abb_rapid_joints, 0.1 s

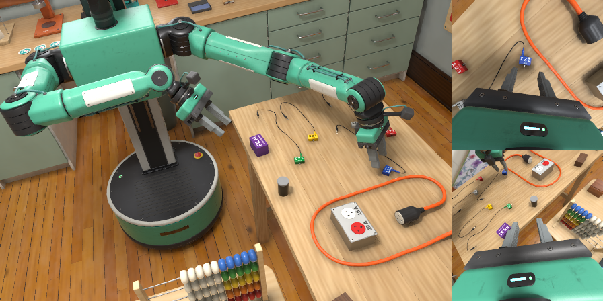R joints 102 1 -87 87 -109 55 -138, 598 262 194, 45 61 -66, 81 -59 0, 40. L joints 75 48 -45 46 50 -90 -152, 744 665 54, 23 20 -95, 64 -77 0, 46. Torso joints 460. Camera 1390 142 856, -72 11 -69, 26 96 -12
T_ROB_R: MoveAbsJ [101.8,0.5,-86.5,86.8,-109.2,54.5,-137.7], vmax, fine, tool0;
T_ROB_R: g_MoveTo 39.6;
T_ROB_L: MoveAbsJ [75.5,48.1,-45.3,45.9,49.7,-90.4,-152.1], vmax, fine, tool0;
T_ROB_L: g_MoveTo 45.5;
Set_torso [460.4];

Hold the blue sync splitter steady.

T_ROB_L: MoveAbsJ [75.9,47.0,-45.5,41.3,49.2,-87.7,-154.6], vmax, fine, tool0;
